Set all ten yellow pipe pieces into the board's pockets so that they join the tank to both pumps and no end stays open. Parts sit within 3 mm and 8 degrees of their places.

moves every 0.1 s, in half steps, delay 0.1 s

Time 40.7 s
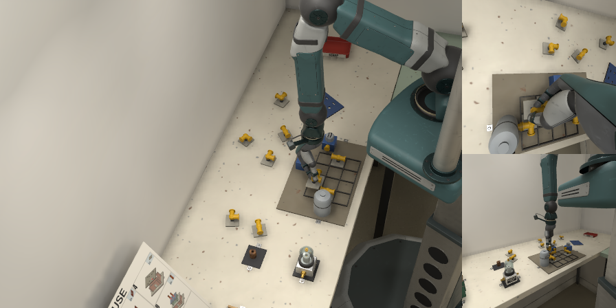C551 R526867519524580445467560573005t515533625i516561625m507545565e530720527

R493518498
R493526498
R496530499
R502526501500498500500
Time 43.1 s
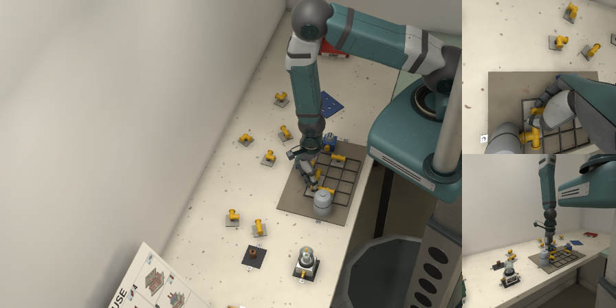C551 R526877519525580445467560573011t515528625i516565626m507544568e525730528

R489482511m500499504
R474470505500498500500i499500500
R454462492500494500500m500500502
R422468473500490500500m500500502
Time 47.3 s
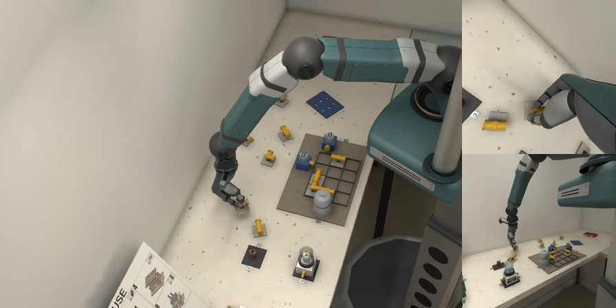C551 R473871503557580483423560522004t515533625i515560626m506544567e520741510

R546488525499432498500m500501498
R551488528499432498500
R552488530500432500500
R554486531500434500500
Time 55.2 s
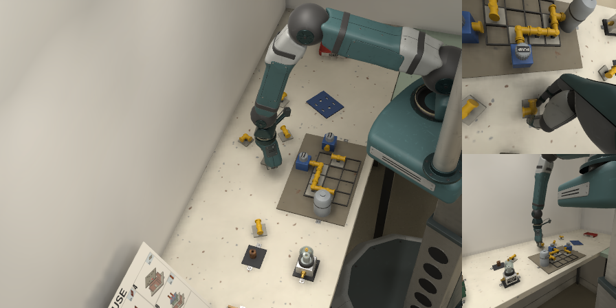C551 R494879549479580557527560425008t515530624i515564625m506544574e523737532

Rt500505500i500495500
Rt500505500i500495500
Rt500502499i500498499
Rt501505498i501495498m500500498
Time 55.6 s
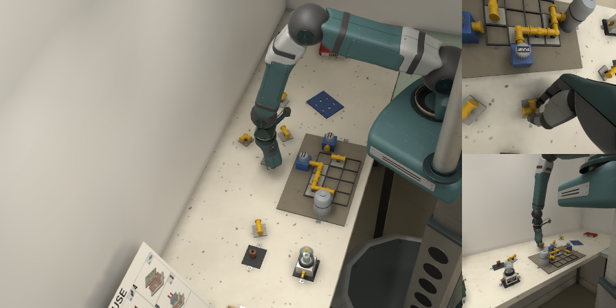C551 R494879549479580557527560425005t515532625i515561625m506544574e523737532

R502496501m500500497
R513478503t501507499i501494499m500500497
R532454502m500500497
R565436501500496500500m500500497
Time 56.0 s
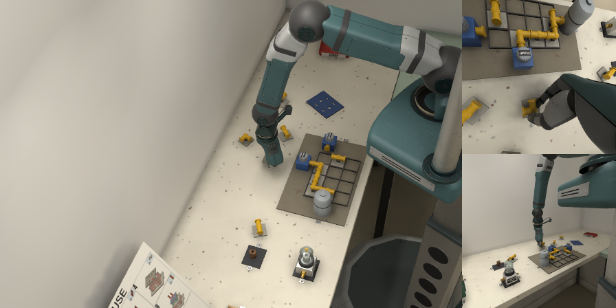C551 R497874549479580557527560425004t515533625i516561626m506544571e525731532

R594426501500494500500i501494498m500500497
R610424501499494498500t501506498i501493498m500500497
R612434499499496498500m500500497
R608474493500496500500i501494498m500500497
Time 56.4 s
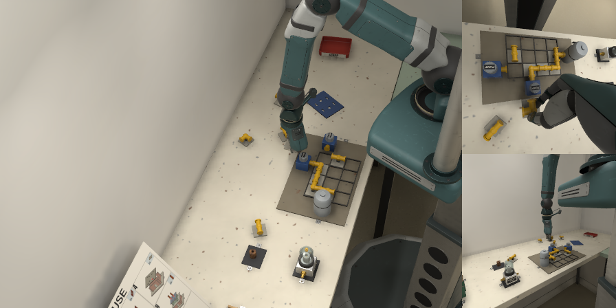C551 R518858549477580556531560426004t515533625i516561625m506544567e536713534

R600516487500496500500
R577538487
R551540490499498498500
R531532494
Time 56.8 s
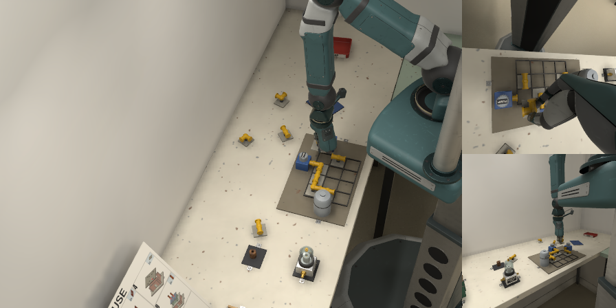C551 R535864547475580555532560427004t515533624i516561625m507544565e535717538

R516520498
R506510498
hold
R500500500
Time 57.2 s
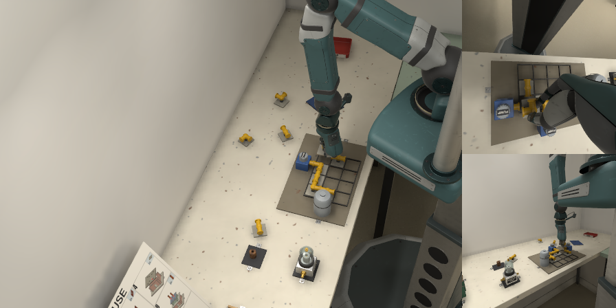C551 R537867547475580555533560427004t515533624i516561625m507544565e533720539

hold
hold
R498508501500504500500
R496518499500508500500
R496526499
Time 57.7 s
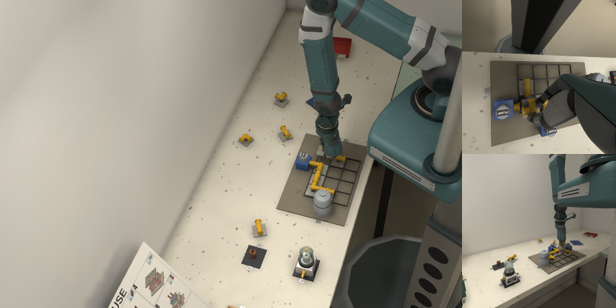C551 R537869547477580556531560426004t515533624i516561625m507544565e532722539

R498530501500504500500
R505526503
R507518502
R502514501
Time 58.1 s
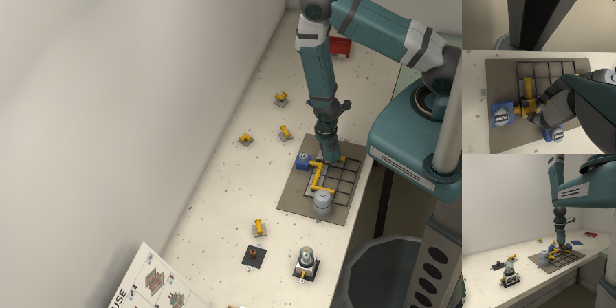C551 R538874547478580556529560426004t515533624i516561625m507544565e530727541

R502512501
R501508502
R500506500
R502508499
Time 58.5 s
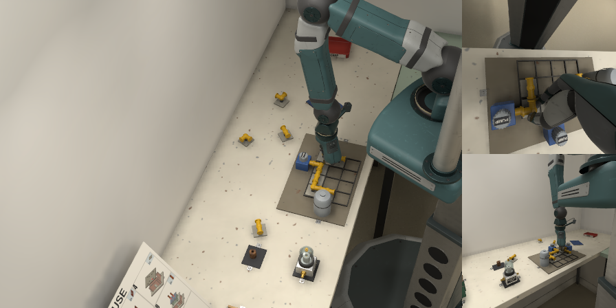C551 R538876547478580556529560426004t515533624i516561625m507544565e529729541

R502508499
hold
hold
hold
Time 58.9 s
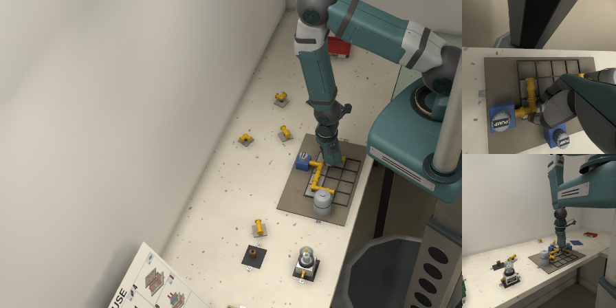C551 R538877547478580556529560426004t515533624i516561625m507544565e529730541

Rt500503499i500497499
Rt499500500i500499500
Rt500498500i500502500
Rt500496500i500504500
hold
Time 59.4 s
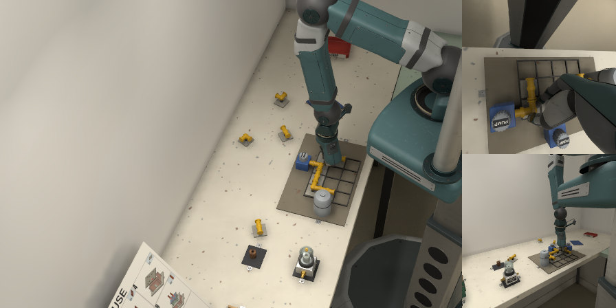C551 R538877547478580556529560426006t515532624i516562625m507544565e529730541

hold
Rm500500502
hold
R501496496m500499507
R503488487
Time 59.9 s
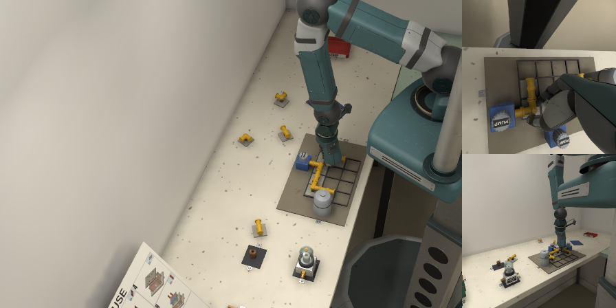C551 R538877547478580556529560426010t515529624i516565625m507544567e529730541

R498474486m500500505
R490454494500502500500i499500500
R466442511500506500500m500501502
R435442526500510500500
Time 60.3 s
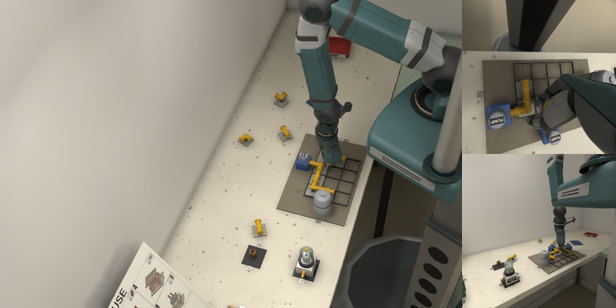C551 R536870545479580556528560425010t515529624i515566625m507543573e532721538

R408456535500514500500
R393476540500518500500
R387494543500518500500
R387506543500518500500
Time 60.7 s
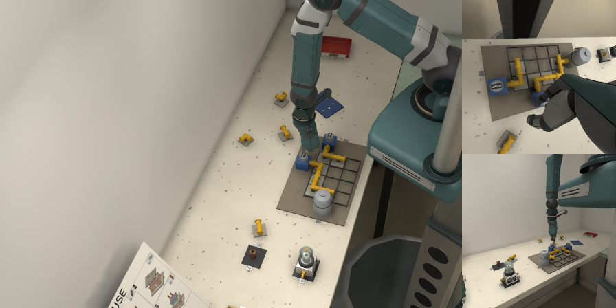C551 R516862553485580558520560423011t515529624i515566625m507544574e534718537

R389514543500518500500
R387516541501518502500
R391516540501518502500
R398514538501516502500
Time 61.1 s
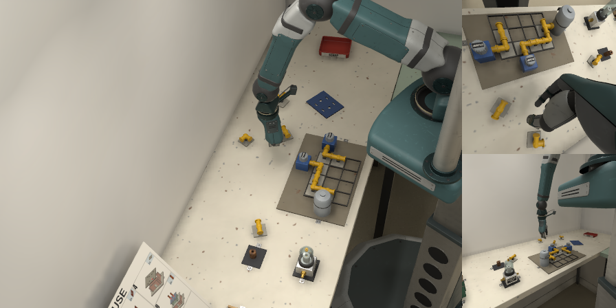C551 R490865563495580560508560420011t515529624i515566625m507544574e528730539

R416512533501512502500
R440512525501508502500
R463512516501506502500
R480510510
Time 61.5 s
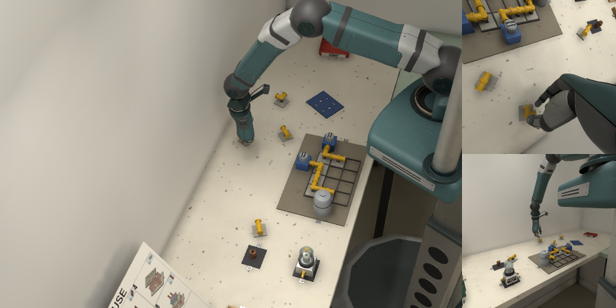C551 R477868568499580560503560420011t515529624i515566625m507544574e525741540

R489508505
hold
hold
hold
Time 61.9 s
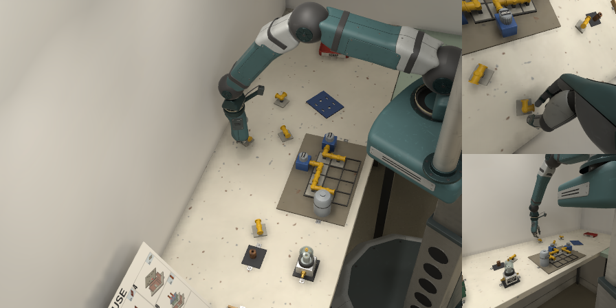C551 R475869569499580560501560420011t515529624i515566625m507544574e525742541

R508518498
R512538499
R510542506
R503534512
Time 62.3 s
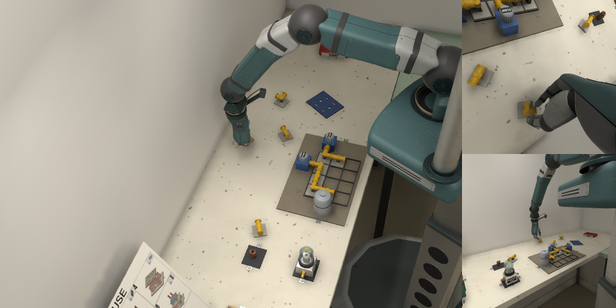C551 R476874569499580560502560420011t515529624i515566625m507544574e524747541

R501522512
R501512510
R500506506
hold
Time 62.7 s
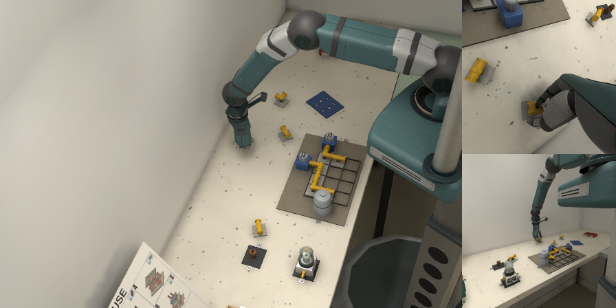C551 R476878572499580560501560420011t515529624i515566625m507544574e524750543

hold
hold
Rt500505500i500495500
hold
Rt500505500i501495500
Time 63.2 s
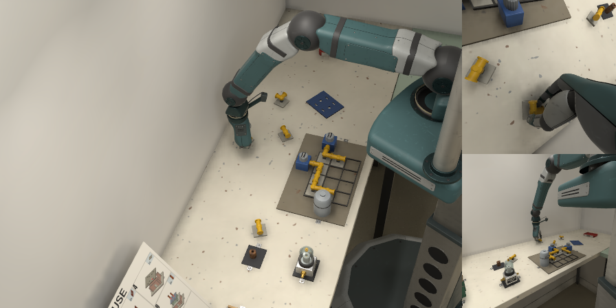C551 R476879572499580560501560420007t515531625i515563626m507544574e524750543

Rt500502499i500498499
Rt501506498i501494498m500500499
Rt501507498i501493498m500500497
R506490498500502500500
R519474493500506500500m500500497
R539464485500518500500m500500497
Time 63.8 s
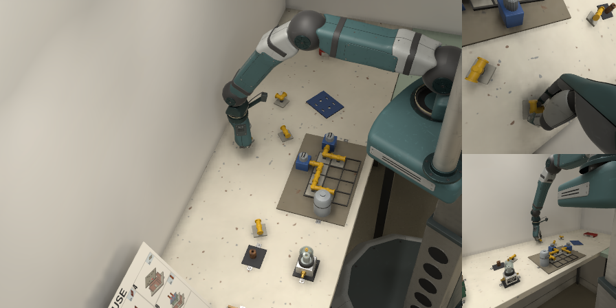C551 R477877571499580560501560420006t515532624i515561625m507544571e524747542

R562468475500534500500m500500497
R578474468500544500500
R584480467499546498500m500500497
R587482468499548498500
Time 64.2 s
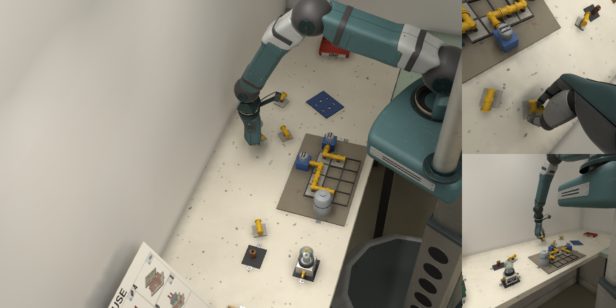C551 R492871566514580559480560423006t515532624i515561625m507544568e528734542

R589484468500548500500
R589482468500546500500m500500498
R587482468499546498500
R589482468499546498500
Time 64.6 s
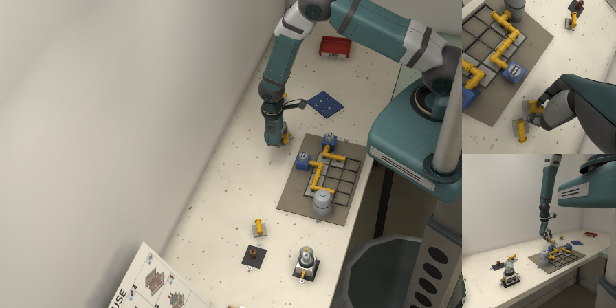C551 R511867558533580550455560434006t515532624i515561625m507544566e532724542

R591484467499546498500
R594488466499544498500
R599492467500540500500
R600498464500536500500
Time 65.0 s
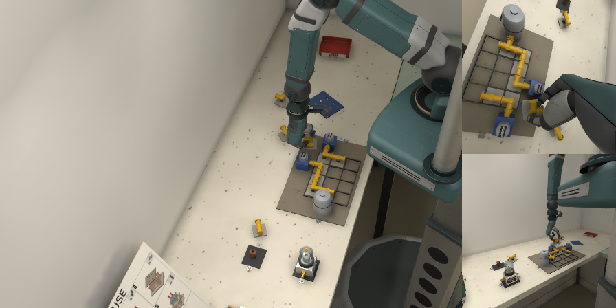C551 R532864551548580536436560452006t515532624i515561625m507544565e536717543

R600506463499530498500
R588510466499522498500
R567512473499514498500
R545510482
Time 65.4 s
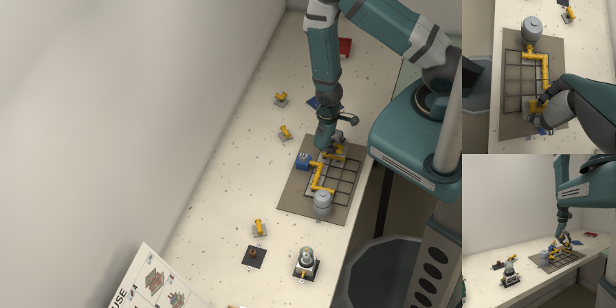C551 R552865543554580526428560466006t515532624i515561625m507544565e537719546

R526506489500502500500
R512504492
R505502496
hold
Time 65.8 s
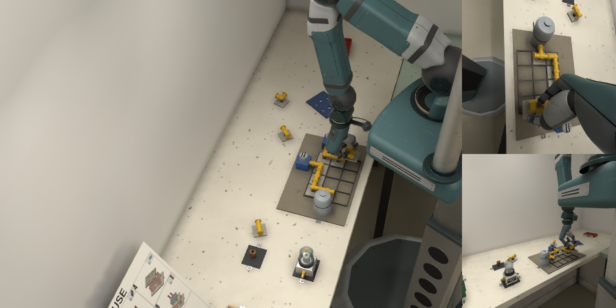C551 R557867540555580525427560467006t515532624i515561625m507544565e536720546

hold
R504508499
R505518496500498500500
R505526496
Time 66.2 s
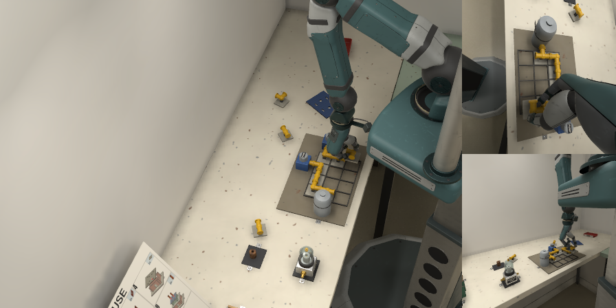C551 R558869540555580525427560467006t515532624i515561625m507544565e535722547

R501530498500498500500
R498526501
R496520501
R498514501
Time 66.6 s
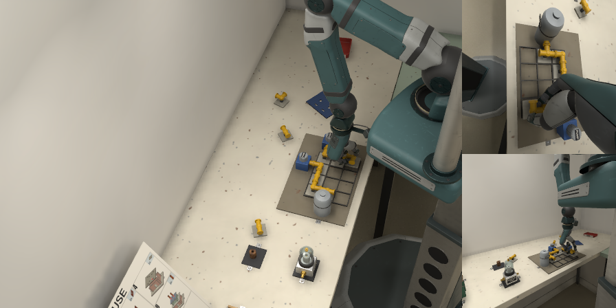C551 R558874540555580525428560466006t515532624i515561625m507544565e533728548

R498510501
R500508500
R500508500
R501508502
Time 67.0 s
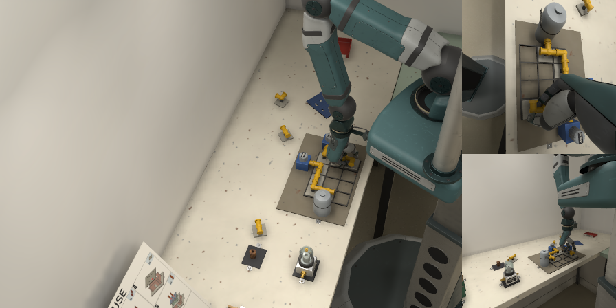C551 R557877540555580525428560466006t515532624i515561625m507544565e532731548

R501506502
R500504500
hold
hold
